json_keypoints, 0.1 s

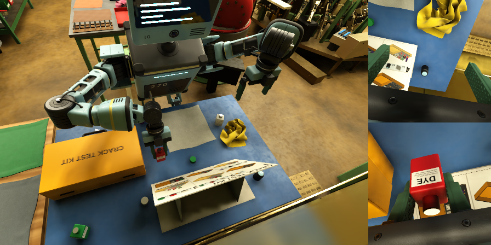R 497 -143 96, 38 0 -92, 0 100 0, 40. L 471 240 338, 0 0 -100, 0 100 0, 110. Base. Camera 864 -199 812, -56 24 -80, 32 95 6
{"right": {"points": [451.3, -143.1, 206.9, 497.2, -172.5, 96.0, 497.3, -112.8, 96.2]}, "left": {"points": [470.7, 240.1, 458.4, 470.6, 305.1, 338.4, 470.6, 175.1, 338.3]}, "base": [0.0, 0.0, 0.000]}

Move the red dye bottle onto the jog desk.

{"right": {"points": [450.3, -143.4, 170.9, 496.2, -169.7, 59.9, 496.2, -115.9, 60.2]}, "left": {"points": [470.5, 240.2, 458.7, 470.4, 305.2, 338.7, 470.5, 175.2, 338.7]}}
